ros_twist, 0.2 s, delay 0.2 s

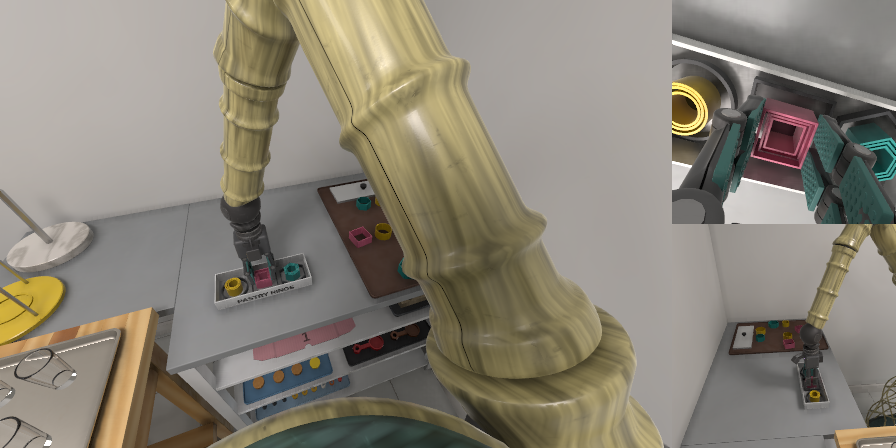R 643 -31 890, -4 -1 -100, -9 -100 1, 43. Base. Head -24 41. Camera 127 -34 1479, 69 -31 -66, -41 -91 0

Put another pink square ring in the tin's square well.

twist: {linear: {x: 0.000, y: 0.000, z: 0.000}, angular: {x: 0.00, y: 0.00, z: 0.00}}
gripper: {position: 0.058}
cmd_vel: {linear: {x: 0.000, y: 0.000}, angular: {z: 0.00}}
head: {pan: 0.00, tilt: 0.00}
